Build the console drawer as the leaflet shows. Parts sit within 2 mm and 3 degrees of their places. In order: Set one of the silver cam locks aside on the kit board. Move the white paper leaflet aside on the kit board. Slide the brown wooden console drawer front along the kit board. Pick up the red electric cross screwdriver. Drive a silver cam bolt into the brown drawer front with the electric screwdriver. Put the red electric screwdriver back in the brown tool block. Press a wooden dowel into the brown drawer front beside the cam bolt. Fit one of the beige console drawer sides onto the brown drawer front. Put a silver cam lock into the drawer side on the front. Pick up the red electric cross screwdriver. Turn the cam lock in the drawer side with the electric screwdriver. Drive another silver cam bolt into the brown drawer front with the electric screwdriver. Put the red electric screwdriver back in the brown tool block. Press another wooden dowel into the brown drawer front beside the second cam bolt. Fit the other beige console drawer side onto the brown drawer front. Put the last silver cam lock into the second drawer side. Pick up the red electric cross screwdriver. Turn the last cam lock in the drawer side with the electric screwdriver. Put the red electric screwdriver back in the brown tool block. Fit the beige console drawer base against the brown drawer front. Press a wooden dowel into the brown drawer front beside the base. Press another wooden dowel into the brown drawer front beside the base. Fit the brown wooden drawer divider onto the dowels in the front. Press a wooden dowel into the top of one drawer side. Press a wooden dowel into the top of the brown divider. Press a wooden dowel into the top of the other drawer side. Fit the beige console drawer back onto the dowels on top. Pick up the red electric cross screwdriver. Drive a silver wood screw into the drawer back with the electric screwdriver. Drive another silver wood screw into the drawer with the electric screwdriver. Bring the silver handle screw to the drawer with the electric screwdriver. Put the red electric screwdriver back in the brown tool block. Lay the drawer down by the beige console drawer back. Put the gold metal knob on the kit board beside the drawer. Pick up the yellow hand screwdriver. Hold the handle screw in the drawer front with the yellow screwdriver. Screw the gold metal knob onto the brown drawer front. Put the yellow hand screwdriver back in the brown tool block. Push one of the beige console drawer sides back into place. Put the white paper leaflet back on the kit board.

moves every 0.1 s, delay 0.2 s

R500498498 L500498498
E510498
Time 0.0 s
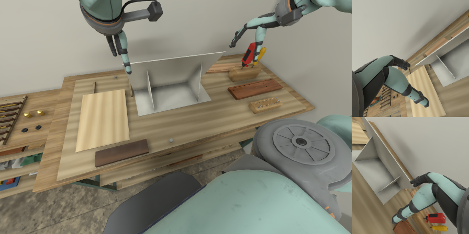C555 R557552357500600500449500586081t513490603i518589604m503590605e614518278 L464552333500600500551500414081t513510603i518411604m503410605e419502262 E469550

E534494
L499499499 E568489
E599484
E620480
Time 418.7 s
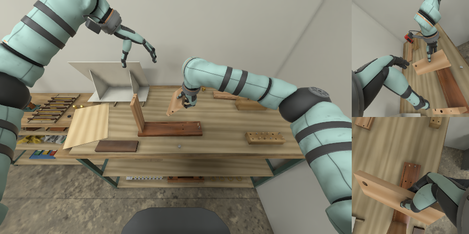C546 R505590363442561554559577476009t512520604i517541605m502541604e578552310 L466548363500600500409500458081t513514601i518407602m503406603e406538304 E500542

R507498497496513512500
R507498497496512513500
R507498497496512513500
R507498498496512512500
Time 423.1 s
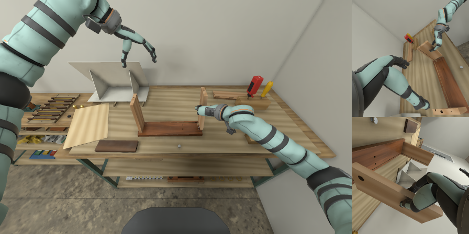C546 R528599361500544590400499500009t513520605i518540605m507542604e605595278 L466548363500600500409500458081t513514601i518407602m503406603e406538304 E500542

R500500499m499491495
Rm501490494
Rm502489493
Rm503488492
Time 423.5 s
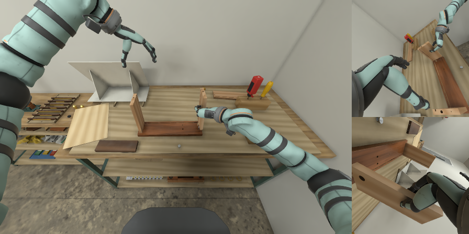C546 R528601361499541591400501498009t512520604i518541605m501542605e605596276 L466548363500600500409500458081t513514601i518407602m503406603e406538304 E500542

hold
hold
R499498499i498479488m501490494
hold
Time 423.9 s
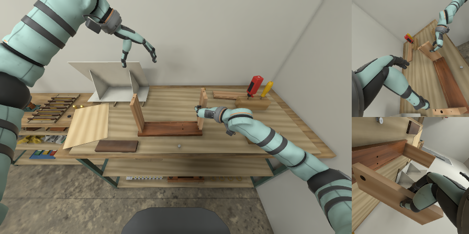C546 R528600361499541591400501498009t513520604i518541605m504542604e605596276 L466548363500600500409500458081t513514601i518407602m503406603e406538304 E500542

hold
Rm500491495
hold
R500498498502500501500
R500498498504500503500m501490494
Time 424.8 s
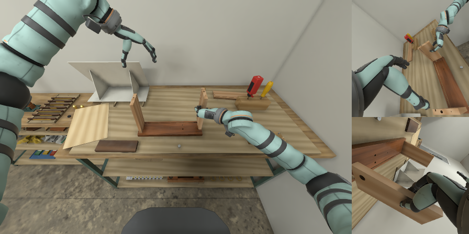C546 R527600361498538592400497499009t513520604i517541605m505542604e605598275 L466548363500600500409500458081t513514601i518407602m503406603e406538304 E500542

hold
R500499499501500501500
R500499500502500501500m501490493
hold
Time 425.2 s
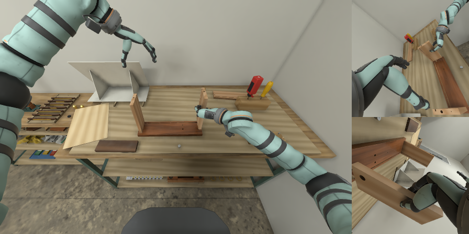C546 R528600361498538593400497499009t512520605i517541605m503542605e605599274 L466548363500600500409500458081t513514601i518407602m503406603e406538304 E500542

hold
Rm500491494
hold
Rm499492495
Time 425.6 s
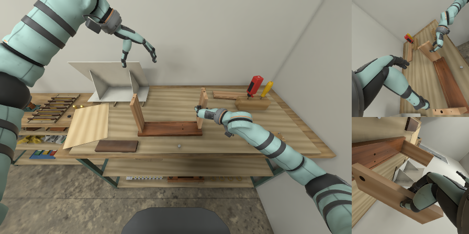C546 R528600361498537593400496499009t512520605i517541605m504542604e605599274 L466548363500600500409500458081t513514601i518407602m503406603e406538304 E500542

R500498498499501501500m498493497
R500498498498502501500
Rm501490494
R499498498
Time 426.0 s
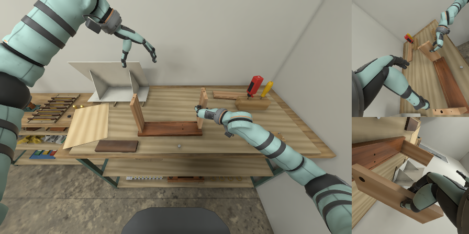C546 R528600361498538593400496500009t512520604i517541605m504542604e604599274 L466548363500600500409500458081t513514601i518407602m503406603e406538304 E500542

hold
hold
R500498499500500501500
R500498499500500503500t505532487m500490494
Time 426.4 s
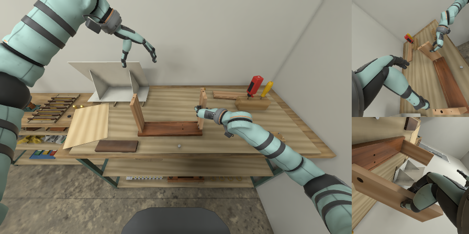C546 R528600361499538592400496501009t511520604i517540605m504542604e604600274 L466548363500600500409500458081t513514601i518407602m503406603e406538304 E500542

R500498498501500503500
R500498498501500503500
Rm498492496
hold
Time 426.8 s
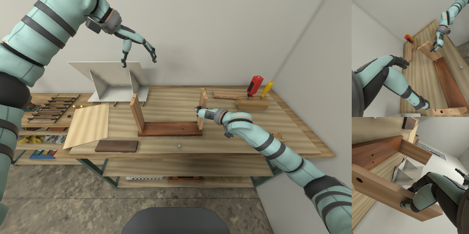C546 R528600361498538592400492501009t512520604i517540605m507542604e604601273 L466548363500600500409500458081t513514601i518407602m503406603e406538304 E500542

hold
R500499499m499490494
R500500499
R500501498
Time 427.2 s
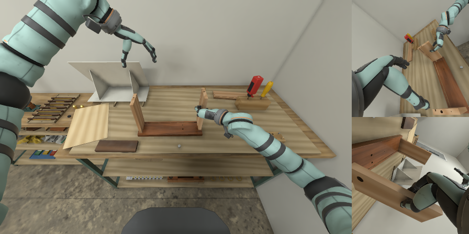C546 R528600361497538592400491501009t512520604i517541605m504543605e604601273 L466548363500600500409500458081t513514601i518407602m503406603e406538304 E500542

R499501498
R499501499t506532487m497491495
R500503499
R500504499
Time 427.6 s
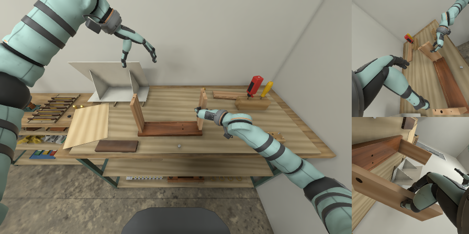C546 R527601361497538593400491501009t511520604i517540605m506542604e604601273 L466547364500600500409500458081t513514601i518407602m503406603e406538304 E500542

R501504499i498480489m500489494
R501505500
R501506500
R500507500
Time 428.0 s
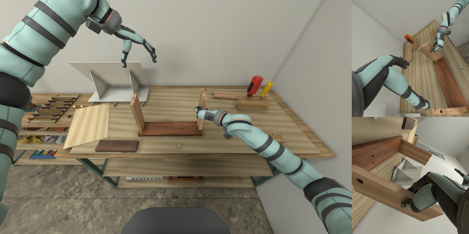C546 R528602361497537593400491501009t509520604i517540605m502543605e604602273 L466548364500600500409500458081t513514601i518407602m503406603e406538305 E500542

R500507500t511532488m503489493
R501507500
hold
Rt508532488i498481489m502491495
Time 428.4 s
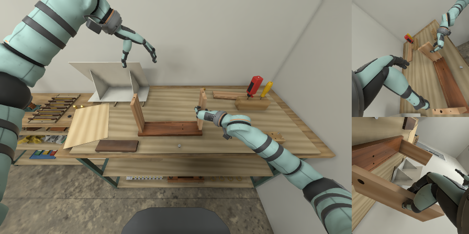C546 R527603361497537593400491501009t507520604i517540605m502543605e604602273 L466548364500600500409500458081t513514601i518407602m503406603e406539305 E500542

hold
hold
R499504501
R498504501500500500500
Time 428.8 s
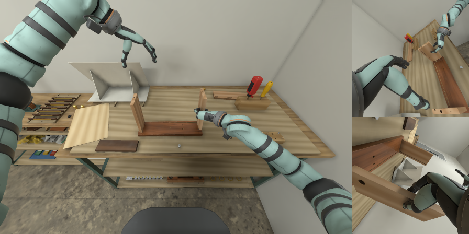C546 R527603361497537593400491501008t506521604i517540605m507543604e604602273 L466548364500600500409500458081t513514601i518407602m503406603e406539305 E500542

R499504501
R500504500500500499500t512531488m497490494
hold
hold
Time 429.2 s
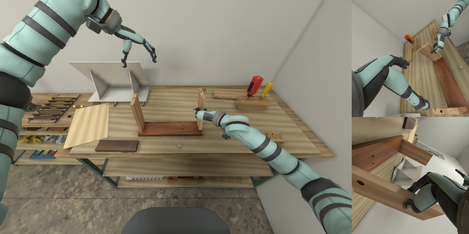C546 R526603362497536593400490501008t505521604i517540605m507543605e603603273 L466548364500600500409500458081t513514601i518407602m503406603e406538305 E500542

R502503500
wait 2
Rt513532488
hold
R502501499
hold
R501501500
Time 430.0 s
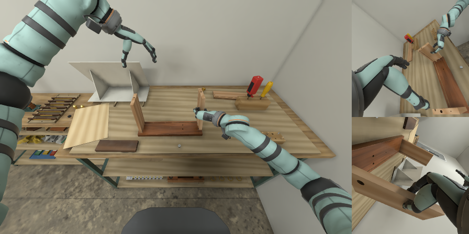C546 R526603362497536593400491500008t506521604i517540605m506543605e603603273 L466548364500600500409500458081t513514601i518407602m503406603e406538305 E500542

R499500500
hold
R499499499t513532487i498481490m498489494
R500498500
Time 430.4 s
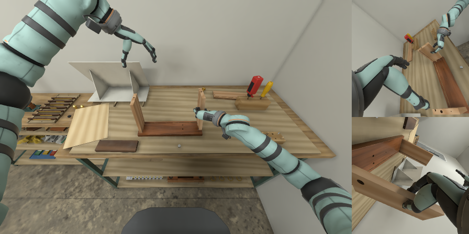C546 R526603361497537593400491500008t506521604i517540605m506543605e603603273 L466548364500600500409500458081t513514601i518407602m503406603e406538304 E500542

hold
R502498499m498488492
R502498498
R500499498
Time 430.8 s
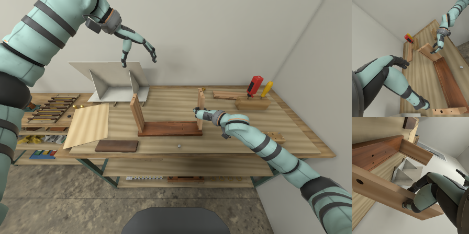C546 R526602362497537593400491501008t508521604i518541605m507543605e602602273 L466547364500600500409500458081t513514601i518407602m503406603e406538304 E500542

R499500498m501491495
R499500499m502492496
R499501499
R499501500m500489494
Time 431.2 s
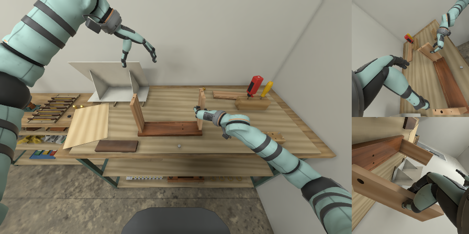C546 R526602361497537593400492501009t508521604i518541605m504543605e603602273 L466547364500600500409500458081t513514601i518407602m503406603e406538304 E500542

R501500500
R502499498
Rm502491495
R500498498
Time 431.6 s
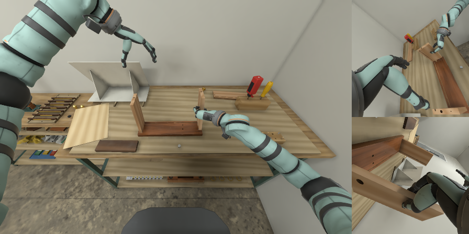C546 R526603362497537593400492501009t508521604i518541605m502543605e603602273 L466548364500600500409500458081t513514601i518407602m503406603e406538304 E500542

R499498498
R498498498m500489493
R498497497
R498498498
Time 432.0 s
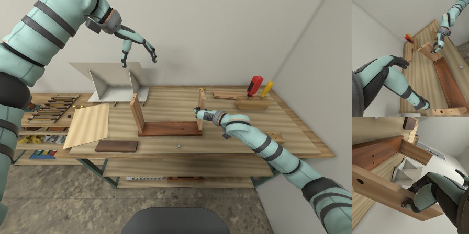C546 R527602361497537593400491501009t509521604i518541605m506543605e603602273 L466548364500600500409500458081t513514601i518407602m503406603e406538304 E500542

R499499499t509532487m503493497
R500500499t505532487i497479488m502496498
R500501499
R500501499t503531487i497478488m501493496
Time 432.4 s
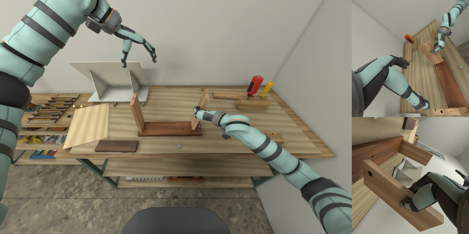C546 R526602361497537593400491501009t514520604i518542606m503541604e602603272 L466548363500600500409500458081t513514601i518407602m503406603e406538304 E500542

R500501498
R499501498t503531488
R499501499t503530488m500491495
R500501499
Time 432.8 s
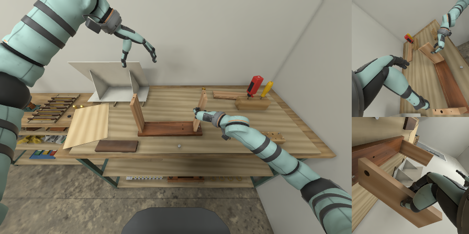C546 R526604361497537593400491501009t512521604i518543606m504543605e602603272 L466547363500600500409500458081t513514601i518407602m503406603e406538304 E500542

R500502498
R500502498500500501500m498489494
R500502499
R500502499
